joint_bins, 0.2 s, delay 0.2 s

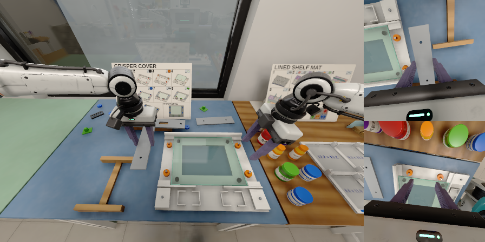R joints 94 64 -94 113 -82 82 -42, 413 -253 97, -1 17 -99, -100 -1 0, 70. L joints 106 38 -110 108 99 -77 67, 432 158 93, 0 1 -100, -1 100 1, 53. Torso joints 375. Base. Camera 151 2 497, 71 2 -71, 2 -100 0

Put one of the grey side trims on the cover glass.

128 128 128 128 128 129 128 139 121 107 128 124 124 134 146 86 127 128 128 128
